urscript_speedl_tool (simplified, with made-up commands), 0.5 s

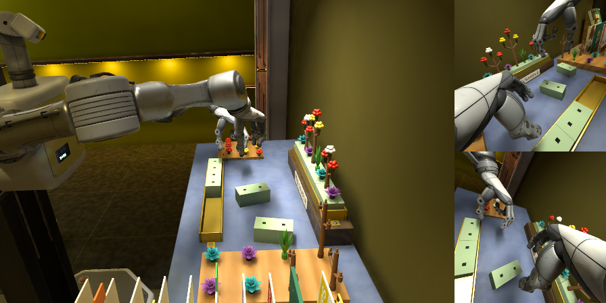R 47 398 888, 0 100 0, 62 0 78, 67, tips 12 10 134, 26 93 135, 7 92 135, -11 44 72. L -13 474 1059, -9 91 -41, -92 9 39, 62, tips 12 -12 134, 25 -89 136, 7 -90 135, -11 -44 71. Base. Camera 586, -2 42 91, 100 5 0

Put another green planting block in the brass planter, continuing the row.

right: speedl(in_tool([0.000, 0.008, 0.086, 0.01, 0.00, -0.68]), a=5)
right: rq_move(90)
right: set_thumb([0.000, 0.000, 0.000])
right: set_index([0.000, 0.000, 0.000])
right: set_middle([0.000, 0.000, 0.000])
right: set_ring([0.000, 0.000, 0.000])
left: speedl(in_tool([0.000, 0.000, 0.000, 0.00, 0.00, 0.00]), a=5)
left: rq_move(103)
left: set_thumb([0.000, 0.000, 0.000])
left: set_index([0.000, 0.000, 0.000])
left: set_middle([0.000, 0.000, 0.000])
left: set_ring([0.000, 0.000, 0.000])
set_base([0.000, 0.000, 0.000])
